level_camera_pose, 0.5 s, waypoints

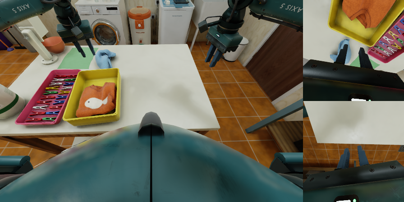R 245 291 403, -1 100 0, -28 0 96, 24. L -289 297 477, -1 99 10, -94 2 -35, 33. Base. Head 0 55. Camera 1355, 0 82 57, 100 0 0
R561573351499600500472500596024 L428574369499599510406502465033 B500500500 E500500

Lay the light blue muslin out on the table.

L426578382500598520400501494032
